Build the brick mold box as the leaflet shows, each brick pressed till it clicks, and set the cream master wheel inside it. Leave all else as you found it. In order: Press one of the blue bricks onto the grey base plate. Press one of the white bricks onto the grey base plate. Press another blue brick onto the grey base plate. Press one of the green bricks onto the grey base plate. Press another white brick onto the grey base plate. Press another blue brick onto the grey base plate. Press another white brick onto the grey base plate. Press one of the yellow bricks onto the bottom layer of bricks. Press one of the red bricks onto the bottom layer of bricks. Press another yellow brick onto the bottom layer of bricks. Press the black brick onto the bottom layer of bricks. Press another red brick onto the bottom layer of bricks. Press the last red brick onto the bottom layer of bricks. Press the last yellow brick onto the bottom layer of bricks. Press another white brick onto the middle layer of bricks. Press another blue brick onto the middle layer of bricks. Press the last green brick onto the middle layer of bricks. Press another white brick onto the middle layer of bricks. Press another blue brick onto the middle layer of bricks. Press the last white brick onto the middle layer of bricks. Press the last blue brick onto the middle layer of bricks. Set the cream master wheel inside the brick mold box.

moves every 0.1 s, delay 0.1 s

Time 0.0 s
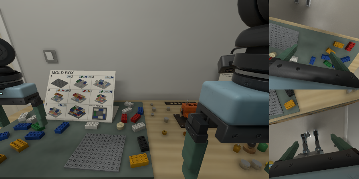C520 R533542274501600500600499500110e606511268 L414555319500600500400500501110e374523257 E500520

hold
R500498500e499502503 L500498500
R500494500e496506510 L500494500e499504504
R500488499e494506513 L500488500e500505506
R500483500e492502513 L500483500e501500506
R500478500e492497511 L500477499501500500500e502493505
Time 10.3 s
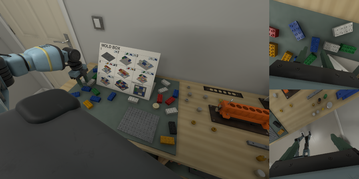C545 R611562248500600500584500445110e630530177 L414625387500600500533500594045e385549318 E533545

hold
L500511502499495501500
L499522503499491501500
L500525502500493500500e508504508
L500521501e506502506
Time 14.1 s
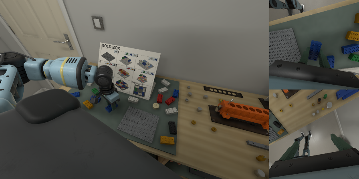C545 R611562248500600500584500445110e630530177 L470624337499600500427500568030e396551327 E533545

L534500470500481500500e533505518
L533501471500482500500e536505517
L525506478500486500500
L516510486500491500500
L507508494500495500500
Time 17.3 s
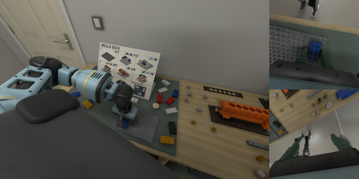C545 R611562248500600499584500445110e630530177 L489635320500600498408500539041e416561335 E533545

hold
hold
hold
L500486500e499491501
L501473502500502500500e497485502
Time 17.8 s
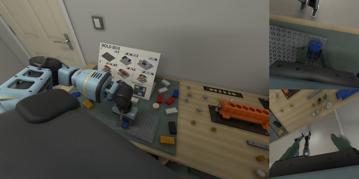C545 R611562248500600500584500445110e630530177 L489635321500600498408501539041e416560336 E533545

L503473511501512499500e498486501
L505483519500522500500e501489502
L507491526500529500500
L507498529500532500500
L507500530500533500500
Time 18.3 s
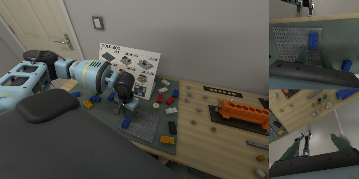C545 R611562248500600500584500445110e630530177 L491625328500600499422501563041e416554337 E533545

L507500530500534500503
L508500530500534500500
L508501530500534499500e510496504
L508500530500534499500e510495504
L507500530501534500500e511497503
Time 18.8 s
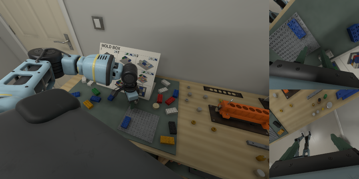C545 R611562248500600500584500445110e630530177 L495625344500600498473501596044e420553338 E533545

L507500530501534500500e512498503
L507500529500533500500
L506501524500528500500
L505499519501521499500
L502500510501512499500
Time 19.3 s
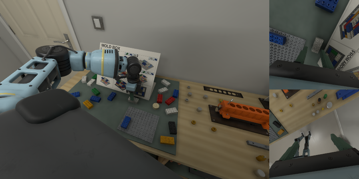C545 R611562248500600499584500445110e630530177 L499625358500600499527501596044e427552340 E533545

hold
hold
L498512499500498501500
L497524498500497501500
L498527498
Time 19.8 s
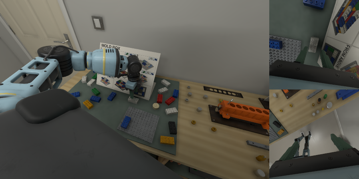C545 R611562248500600500584500445110e630530177 L500626362500600500541500591044e428553340 E533545

L499522499501499500500
L500515499
L500510500
L500505500
hold
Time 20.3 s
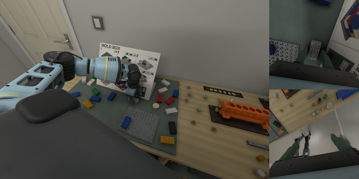C545 R611562248500600500584500445110e630530177 L499636361500600501539500592044e429558340 E533545

hold
L500500500500500500460
L500500500500500500460
L500500500500500500464
hold
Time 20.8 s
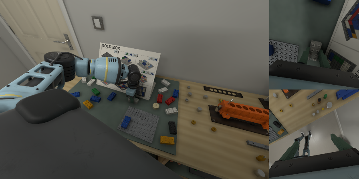C545 R611562248500600500584500445110e630530177 L499637361500600501539500592031e429558340 E533545

hold
hold
L500484500e498490501
L500469496e494483501
L500468481
L500479464499500500500
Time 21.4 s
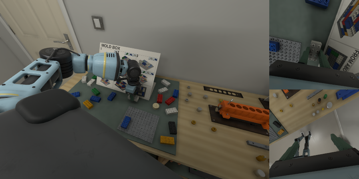C545 R611562248500600500584500445110e630530177 L499629359500600501539499592030e427554340 E533545

L500489453
L500496447
L500500445
L500500445e503500501
L500500445
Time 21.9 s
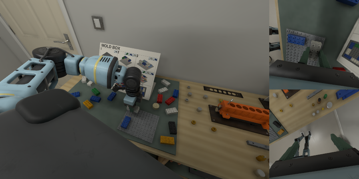C545 R611562248500600500584500445110e630530177 L499624333500600501539499592030e423553339 E533545

L501501447
L500506460
L500510476
L500508490
hold
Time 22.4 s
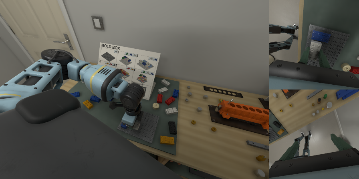C545 R611562248500600500584500445110e630530177 L499627312500600500539500592030e428555340 E533545

hold
hold
L501506500500500501500
L501512500
L501514500500500501500
L500513500
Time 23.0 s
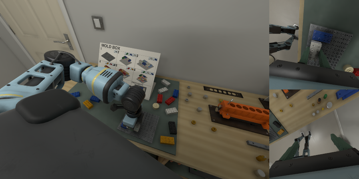C545 R611562248500600500584500445110e630530177 L499629312499600500539501592030e429557340 E533545

L499509500
hold
hold
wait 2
L500500500501500500500
L500501500
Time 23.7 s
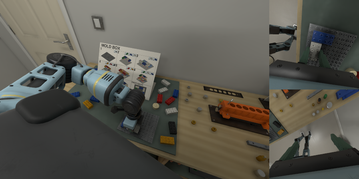C545 R611562248500600500584500445110e630530177 L499633312499600500539501592030e430559339 E533545

L500504500
L500507500
L500509500
L500513500500500500500
L499517500
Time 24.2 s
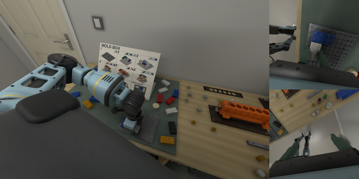C545 R611562248500600500584500445110e630530177 L499635312499600501539500592030e430560340 E533545

L499515500
Le502504500
hold
hold
L500507500
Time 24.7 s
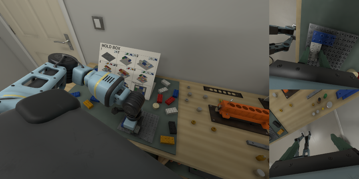C545 R611562248500600500584500445110e630530178 L499635313499600501539500592030e430560340 E533545

L500501500499500500511
L500500500
L500499500
hold
hold
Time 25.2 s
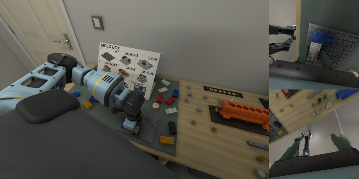C545 R611561248500600500584500445110e630530177 L499635312499600500539500592041e430560339 E533545

hold
hold
L499486500
L496472502500499500500
L484473510500497500500
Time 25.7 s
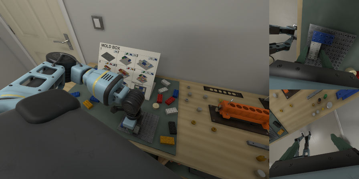C545 R611561248500600500584500445110e630530177 L498633312499600500539500592041e429559339 E533545

L470484518500494500500
L459493524500492500500
L456498527500491500500e449489481
L455500527500491500500
L456500527500491500500
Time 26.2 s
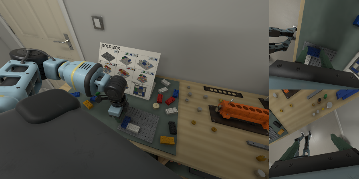C545 R611561248500600500584500445110e630530177 L483625322499600500528500596041e409552334 E533545

L455501527500491500500
L455500527500491500500
L455500527500491500500
L455501528500491500503
L456501527500491500500
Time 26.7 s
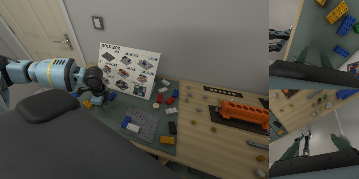C545 R611562248500600500584500445110e630530177 L456625339500600500510500599042e386549319 E533545

L456500527500491500500
L455500528500491500500
L455500528500491500500
L456500527500491500500
L456500528500491501500
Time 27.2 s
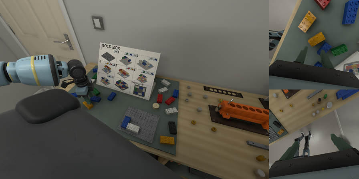C545 R611562248500600500584500445110e630530177 L432625354500600500493500600044e376547307 E533545

L456500528500491501500
L456500527500491500500
L455500527501491500500
L456500527501492500500
L464500523500493500500
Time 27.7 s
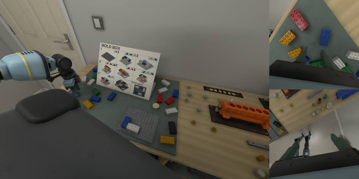C545 R611562248500600500584500445110e630530177 L408624369500600500477500597044e373546304 E533545

L474500517500495500500
L486500509
L495500502501499501500
hold
L500500500
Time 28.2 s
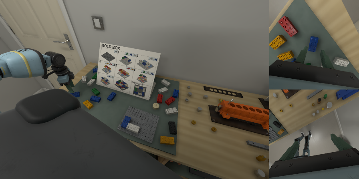C545 R611562248500600500584500445110e630530177 L399624375500600500471500596044e374546305 E533545

L500502500
L499512497499498500500
L499523494499496499500
L499525496
L499521499
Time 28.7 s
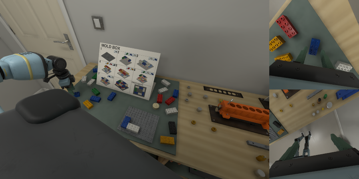C545 R611562248500600500584500445110e630530177 L398631373500600499468501595044e374547306 E533545

L500516500
L500510500
L500505500
hold
hold
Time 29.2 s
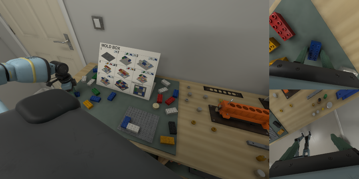C545 R611562248500600500584500445110e630530177 L398637373501600500468501595044e376548307 E533545

L500500500500500500460
L500500500500500500460
L500500500500500500460
hold
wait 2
L501484499
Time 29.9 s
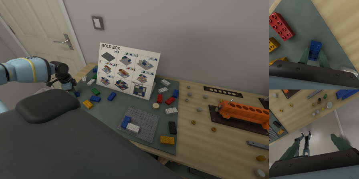C545 R611562248500600500584500445110e630530177 L398637373501600500468501595030e376548307 E533545

L504469498
L517468490500503500500
L531478482500506500500
L542488476500508501500
L547496473500508500500
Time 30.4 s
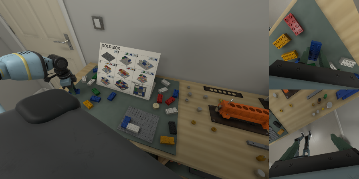C545 R611562248500600500584500445110e630530177 L405625369500600500472500596030e373545303 E533545

L548500472500509500500
L548501472500509500500
L548500473499509500500
L549500473499509500500
L549500473500509500500
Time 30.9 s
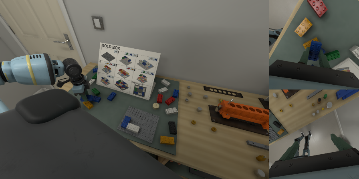C545 R611562248500600500584500445110e630530177 L430624354500600500487500599030e375546306 E533545

L548500472500508499500
L548500472500508499500
L548500473500509500500e525507527
L548500473500509500500
L548499474500509500500
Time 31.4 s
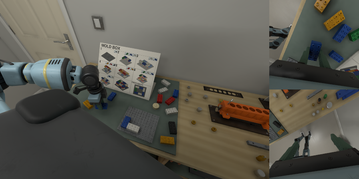C545 R611562248500600500584500445110e630530177 L457624339500600500504500600030e385550318 E533545

L548501472500509500500
L548501472500509500500
L548500473500509500500
L548499473500509500500
L548500472500509500500e556508520
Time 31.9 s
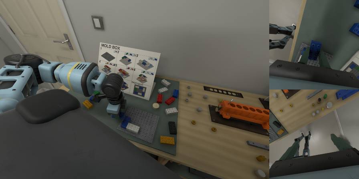C545 R611561248500600500584500445110e630530177 L480624325500600501519499598030e407556332 E533545

L548500473500508500500e558506516
L549500473500508500500e559507512
L546502474499508500500e557509507
L534506481500507500500
L521509488500504499500
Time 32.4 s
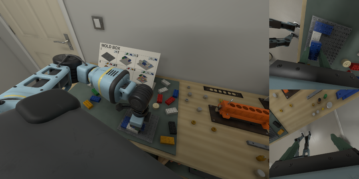C545 R611562248500600499584500445110e630530177 L508625309499600500535500594030e438561340 E533545

L509508494500502499500
hold
hold
hold
L501504500499500500500
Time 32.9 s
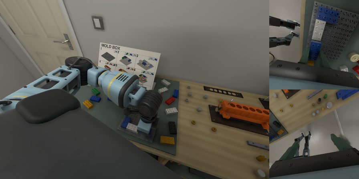C545 R611562248500600500584500445110e630530177 L513627306500600501539499592030e445563340 E533545

L501509500
L500513500499500500500
L500513500
L500508500
L500503500
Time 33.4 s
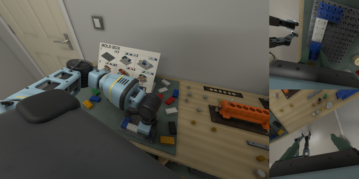C545 R611562248500600500584500445110e630530177 L514633306500600499539501592030e445566339 E533545

hold
hold
L499500500
hold
L499502500
L500504500
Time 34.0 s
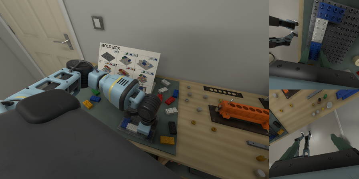C545 R611562248500600500584500445110e630530177 L513633306500600499539501592030e444566339 E533545

L500507500
L500510500
L500514500
L500517500
L500516500
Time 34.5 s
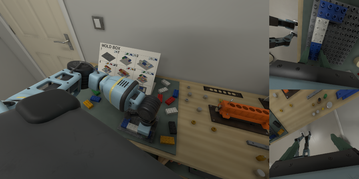C545 R611562248500600500584500445110e630530178 L514635306500600500539500592030e445567339 E533545

hold
hold
hold
L500508500
L500502500499500500511
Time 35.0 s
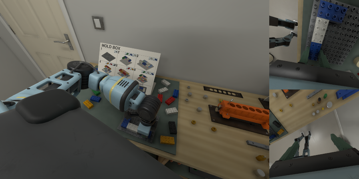C545 R611562248500600500584500445110e630530178 L514635306500600500539500592030e445567339 E533545

L500501500
hold
L500499500
hold
hold
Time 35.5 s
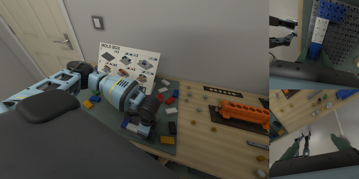C545 R611561248500600500584500445110e630530177 L513635306500600499539501592041e444567339 E533545

hold
L499485500
L496471503
L485473514500502500500e480479504
L472485524500504500500
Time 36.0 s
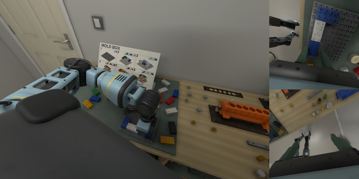C545 R611561248500600500584500445110e630530177 L512627307500600499540501592041e443564340 E533545

L464493532500505500500
L461498535500506500500
L460500537500506500500
L460500536500506500500
L460500536500506501500
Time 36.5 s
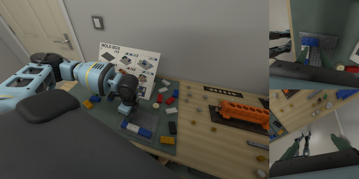C545 R611561248500600500584500445110e630530177 L493624325501600499549500587041e419557337 E533545

L459500536500506501500e462489484
L460500536500506500500e465489483
L460500536500506500503e469491483
L460501536500506500500
L460500537500506500500
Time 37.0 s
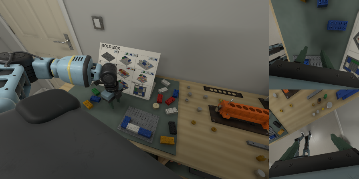C545 R611562248500600500584500445110e630530177 L471624345500600499558501581044e399552329 E533545

L461500536501506500500
L460500536501506500500
L460500536500506500500
L460500537500506500500
L460500536501506501500
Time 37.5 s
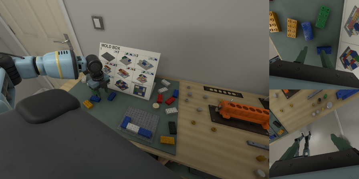C545 R611561248500600500584500445110e630530177 L450624365501600499567500575044e389550321 E533545

L462500535501506500500
L468500530500505500500
L476500522500503500500
L487500512
hold
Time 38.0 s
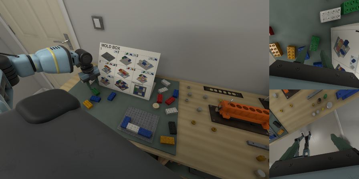C545 R611562248500600500584500445110e630530177 L433624380501600500572500569044e388550320 E533545

hold
hold
L500512500
L500524501500499501500e506502505
L500527501
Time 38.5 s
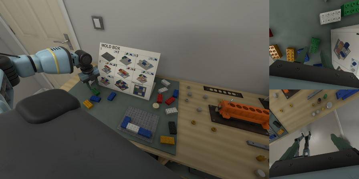C545 R611562248500600500584500445110e630530177 L432627380500600500572500569044e388551320 E533545

L501521501
L500516499
L500510500
hold
L500502500
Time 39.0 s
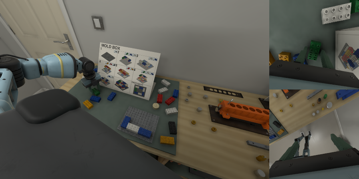C545 R611562248500600500584500445110e630530177 L433637381500600500572500570044e391553323 E533545

L500500500500500500460
L500500500500500500460
L500500500500500500460
L500500500500500500469
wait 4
L501484499
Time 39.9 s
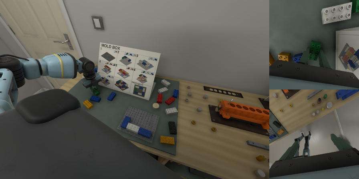C545 R611562248500600500584500445110e630530177 L433637381500600500572500570030e391553323 E533545

L504469497500501500500
L516468488500506500500
L530479478500511500500
L540490472500515500500
L544497469500517500500
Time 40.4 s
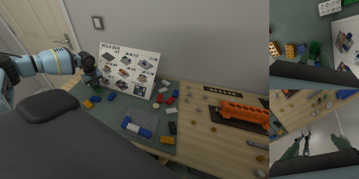C545 R611562248500600500584500445110e630530177 L439625376500600500577500563030e388550321 E533545

L545500467500517500500
L545500467500517500500e515500512
L546500467499517500500
L546500468499517500500
L545500468500517500500
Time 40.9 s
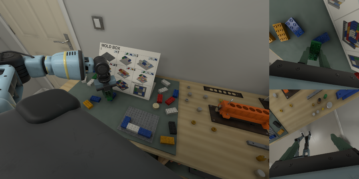C545 R611562248500600500584500445110e630530177 L463624358500600501593500536030e395551326 E533545

L545500467500517499500
L545500467500517499500e533504517
L546500467500517500500e538502518
L546500468500517500500
L545500468499517500500
